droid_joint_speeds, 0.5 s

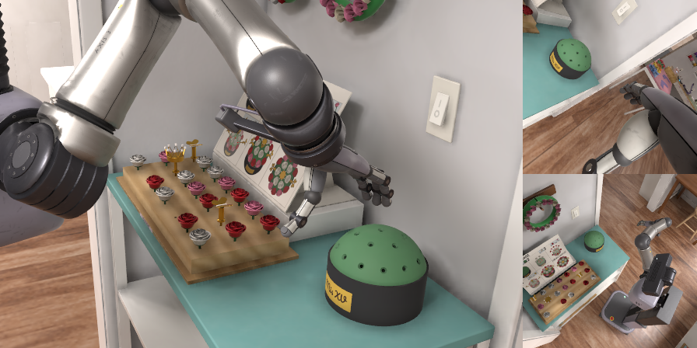R joints 143 -3 -92 118 -105 85 66, 269 -439 1186, 0 0 -100, 100 0 0, 81, tips 13 -31 89, 18 110 89, 3 110 91, -11 111 88. Torso joints 836. Base. Camera -210 -841 1503, 62 68 -39, 75 -67 3

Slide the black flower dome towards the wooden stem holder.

[0.01, -0.01, 0.00, 0.00, -0.01, 0.00, 0.01, 0.00, 0.000, 0.000, 0.000, 0.000, 0.000, 0.000, 0.000, 0.000, 0.000, 0.000, 0.000, 0.000, -0.057, 0.000, 0.000, 0.000]
